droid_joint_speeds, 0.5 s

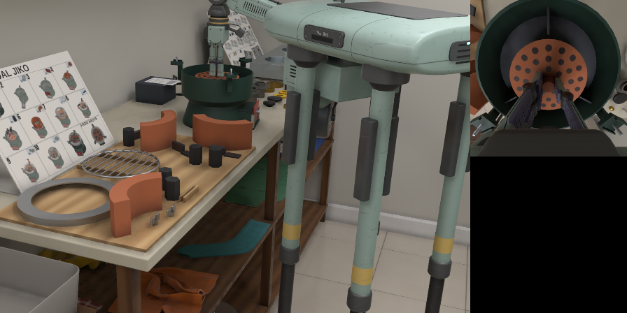R joints 51 111 -72 87 111 -108 -2, 734 -30 176, 0 0 -100, 70 -71 0, 21. Torso joints 601. Base. Camera -934 1023 606, 78 -53 -35, -55 -83 3

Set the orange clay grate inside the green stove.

[0.04, -0.09, -0.07, 0.13, -0.06, 0.10, 0.04, 0.92, 0.001, 0.000, 0.000, 0.000]
